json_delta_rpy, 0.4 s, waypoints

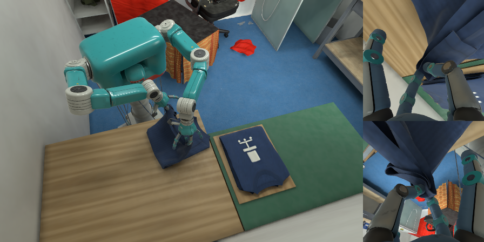R 374 29 205, -1 37 -93, -98 16 7, 0, tips 0 -5 121, 75 0 122, 0 7 125, -76 0 122. L 617 -12 207, 34 -19 -92, -92 15 -37, 0, tips 0 8 121, 75 0 122, 0 -4 124, -75 0 122. Base. Camera 934 -286 1132, -40 30 -86, 59 81 0

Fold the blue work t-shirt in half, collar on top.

{"right": {"position": {"x": 6.1, "y": 27.2, "z": -20.6}, "rotation": {"roll": -1.6, "pitch": -0.8, "yaw": 0.0}, "thumb": {"thumb_x": 0.0, "thumb_y": 28.9, "thumb_z": -25.1}, "index": {"index_x": -0.1, "index_y": 0.0, "index_z": 0.1}, "middle": {"middle_x": 0.0, "middle_y": -42.1, "middle_z": -48.7}, "ring": {"ring_x": 0.3, "ring_y": 0.0, "ring_z": 0.2}}, "left": {"position": {"x": 7.1, "y": 26.5, "z": -19.8}, "rotation": {"roll": -2.9, "pitch": 1.6, "yaw": -0.9}, "thumb": {"thumb_x": 0.0, "thumb_y": -26.7, "thumb_z": -21.5}, "index": {"index_x": 0.1, "index_y": 0.0, "index_z": -0.1}, "middle": {"middle_x": 0.0, "middle_y": 40.6, "middle_z": -48.8}, "ring": {"ring_x": -0.3, "ring_y": 0.0, "ring_z": -0.4}}, "base": {"forward": -0.1, "left": 0.0, "turn_left": 0.0}}
